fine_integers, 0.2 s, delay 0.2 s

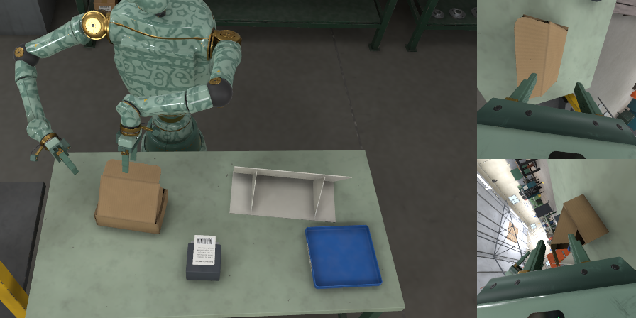R 505 -231 164, 55 80 -24, -27 -10 -96, 45. L 511 -5 280, 41 0 -91, 91 0 41, 74. Base. Camera 1418 434 1699, -58 -4 -81, -17 98 7
50538,-23075,16381,-16936,6873,-3129,4533,51078,-463,28038,19929,19858,4245,7391,0,0,0

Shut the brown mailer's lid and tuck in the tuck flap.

52645,-24279,14510,-18395,11616,-551,5533,51090,-424,28027,19933,19857,4235,7391,-1,-2,-1
